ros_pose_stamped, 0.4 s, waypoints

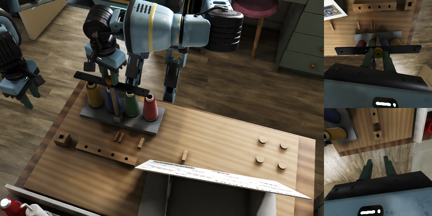R 573 -180 234, 0 0 -100, 100 3 0, 33. L 444 24 261, 1 -1 -100, -27 -96 1, 28. Base. Camera 985 360 966, -56 -17 -81, -30 95 0
right_pose: {position: {x: 0.5728, y: -0.1804, z: 0.2337}, orientation: {x: -0.698, y: -0.716, z: -0.001, w: 0.001}}
right_gripper: {position: 0.0333}
left_pose: {position: {x: 0.4436, y: 0.0243, z: 0.2608}, orientation: {x: 0.990, y: -0.137, z: 0.003, w: 0.004}}
left_gripper: {position: 0.0285}
base: {forward: 0.0000, left: 0.0000, turn_left: 0.000}

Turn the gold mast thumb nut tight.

right_pose: {position: {x: 0.5733, y: -0.1804, z: 0.2334}, orientation: {x: -0.699, y: -0.715, z: -0.001, w: 0.002}}
left_pose: {position: {x: 0.4445, y: 0.0247, z: 0.2588}, orientation: {x: 0.845, y: -0.535, z: 0.007, w: 0.002}}
left_gripper: {position: 0.0005}
base: {forward: -0.0001, left: 0.0000, turn_left: 0.000}
